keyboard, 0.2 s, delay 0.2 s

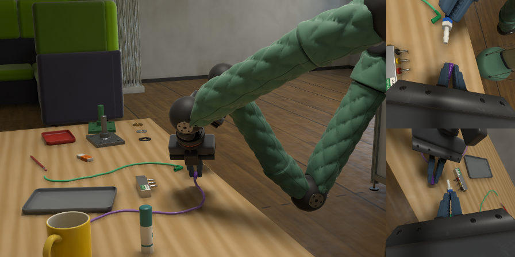R -14 385 1400, -46 68 -57, -83 -56 0, 6. L -1 456 1323, 8 85 52, 99 -2 -11, 11. Camera 502, 0 25 97, 100 2 0

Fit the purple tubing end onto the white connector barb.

R> x5 L> a11 r26 k2 q3 l5 x10
